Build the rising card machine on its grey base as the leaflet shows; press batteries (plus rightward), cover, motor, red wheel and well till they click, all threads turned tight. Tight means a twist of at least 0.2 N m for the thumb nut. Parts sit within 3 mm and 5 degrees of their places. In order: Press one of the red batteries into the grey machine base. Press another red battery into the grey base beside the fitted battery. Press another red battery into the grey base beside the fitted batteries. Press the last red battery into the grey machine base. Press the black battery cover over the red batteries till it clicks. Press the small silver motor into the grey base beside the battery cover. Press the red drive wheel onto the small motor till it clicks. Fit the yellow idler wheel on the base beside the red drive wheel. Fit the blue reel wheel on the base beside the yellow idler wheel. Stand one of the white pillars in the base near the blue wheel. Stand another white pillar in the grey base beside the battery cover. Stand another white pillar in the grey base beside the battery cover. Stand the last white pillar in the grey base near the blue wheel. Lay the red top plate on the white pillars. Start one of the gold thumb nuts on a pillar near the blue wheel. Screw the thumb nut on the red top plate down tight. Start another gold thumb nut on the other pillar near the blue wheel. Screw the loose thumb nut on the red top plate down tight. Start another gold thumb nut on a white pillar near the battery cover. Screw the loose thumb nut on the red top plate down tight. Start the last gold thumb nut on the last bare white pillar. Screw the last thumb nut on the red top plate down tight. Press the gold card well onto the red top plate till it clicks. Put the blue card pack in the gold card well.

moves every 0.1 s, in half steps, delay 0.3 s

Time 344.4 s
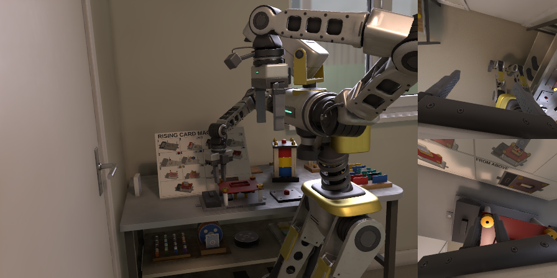C511 R503616607500600500586500550024e549534655 L529532444500600500485500599110e590495410

R499500498500524500500
hold
hold
R500500500500500500510
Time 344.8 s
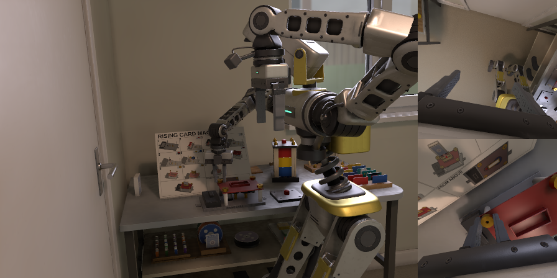C511 R503616607500600500598500480024e549534655 L529532444500600500485500599110e590495410

R500500500500500500508
hold
hold
R500500500500492500500
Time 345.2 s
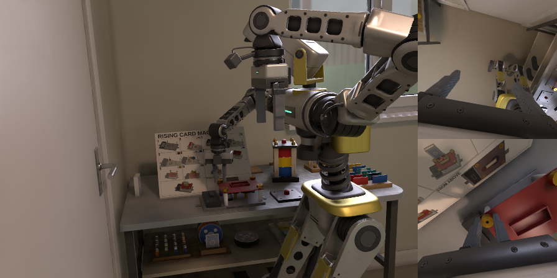C511 R503616607500600500598500478026e549534655 L529532444500600500485500599110e590495410

R500500500500450500500
R500500500500406500500
R500500500500386500500
R500500500500384500500
